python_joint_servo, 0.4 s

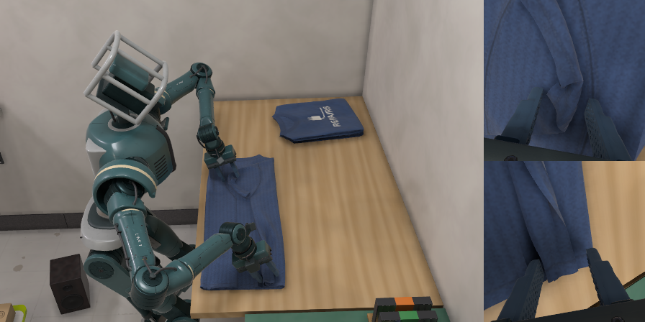R joints 58 72 -74 124 -130 66 -32, 449 -292 837, 47 2 -88, 88 0 47, 47. L joints 90 59 -114 143 -129 76 1, 331 200 836, 33 0 -94, -94 -1 -33, 46. Torso joints 345. Base. Camera 403 -1374 2079, -1 80 -60, 100 -1 -3
right.servo_j([1.005, 1.248, -1.292, 2.156, -2.264, 1.148, -0.567])
right.gripper.move(0.047)
left.servo_j([1.572, 1.037, -1.988, 2.495, -2.253, 1.319, 0.024])
left.gripper.move(0.046)
torso.move(0.345)
base.move(0.000, 0.000, 0.000)

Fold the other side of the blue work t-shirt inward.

right.servo_j([1.106, 1.228, -1.251, 2.136, -2.042, 1.317, -0.655])
left.servo_j([1.671, 1.030, -1.946, 2.443, -1.975, 1.326, -0.087])
torso.move(0.347)
